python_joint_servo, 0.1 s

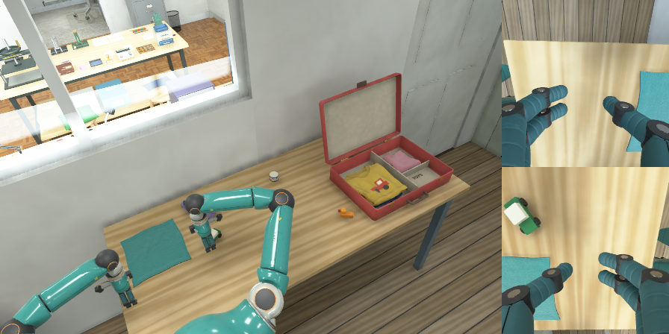R joints 133 75 -85 112 -66 92 66, 449 -179 215, 1 -1 -100, -100 2 -1, 29, tips 0 -23 146, 12 23 147, -12 22 147. L joints 127 71 -85 117 -71 85 69, 436 153 161, 1 0 -100, 100 -7 1, 40, tips 0 29 145, 12 -28 147, -12 -28 146. Torso joints 395. Base. Camera -386 -12 1334, 67 -32 -67, -50 -86 -9
right.servo_j([2.319, 1.303, -1.480, 1.954, -1.156, 1.597, 1.159])
right.gripper.move(0.029)
right.move_thumb(0.000, -0.023, 0.146)
right.move_index(0.012, 0.023, 0.147)
right.move_middle(-0.012, 0.022, 0.147)
left.servo_j([2.222, 1.244, -1.482, 2.050, -1.245, 1.491, 1.197])
left.gripper.move(0.040)
left.move_thumb(0.000, 0.029, 0.145)
left.move_index(0.012, -0.028, 0.147)
left.move_middle(-0.012, -0.028, 0.146)
torso.move(0.395)
base.move(0.000, 0.000, 0.000)

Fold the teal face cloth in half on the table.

right.servo_j([2.320, 1.305, -1.479, 1.956, -1.155, 1.597, 1.160])
right.move_thumb(0.000, -0.024, 0.146)
left.servo_j([2.223, 1.244, -1.482, 2.051, -1.245, 1.491, 1.199])
left.move_thumb(0.000, 0.030, 0.145)
left.move_index(0.012, -0.028, 0.146)
left.move_middle(-0.012, -0.029, 0.146)
base.move(0.001, 0.006, 0.000)
